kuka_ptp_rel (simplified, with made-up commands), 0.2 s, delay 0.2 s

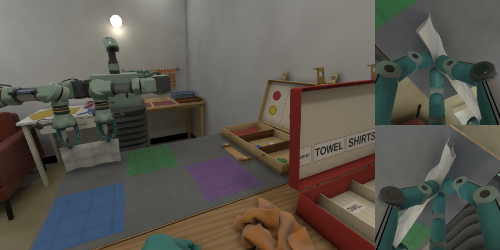R joints 95 54 -91 131 -126 109 42, 394 -234 144, 9 0 -100, -100 0 -9, 5, tips 0 -7 146, 10 7 147, -11 8 147. L joints 96 3 -91 107 -124 108 69, 394 -72 145, 8 0 -100, 100 0 8, 5, tips 0 6 145, 11 -7 147, -11 -7 147. Torso joints 290. Base. Camera 1251 31 484, -88 32 -34, 35 94 -3

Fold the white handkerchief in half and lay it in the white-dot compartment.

R: PTP_REL {A1 0.28, A2 -1.05, A3 0.17, A4 -1.00, A5 -0.16, A6 0.20, A7 0.43}
R: GRIP(1.6)
L: PTP_REL {A1 0.04, A2 0.72, A3 0.42, A4 -0.53, A5 -0.58, A6 0.60, A7 -2.03}
L: GRIP(1.6)
